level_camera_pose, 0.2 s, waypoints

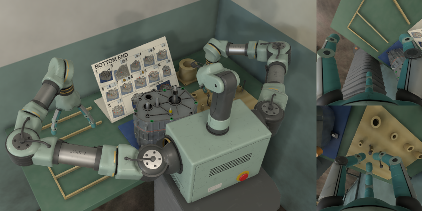R 251 1176 1308, 0 100 0, 83 0 56, 20, tips 0 -19 146, 16 9 146, -16 9 146. L -315 983 917, 0 100 0, -24 0 97, 142, tips 0 82 146, 71 -41 147, -71 -41 147. Base. Camera 1295, 0 70 71, 100 0 0
R563794577500600500583500556020t500500500i500500500m500500500 L421746479500600500476500597142t500500500i500500500m500500500 B500500500

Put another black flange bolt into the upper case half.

R564799577500600500583500556020i500501500
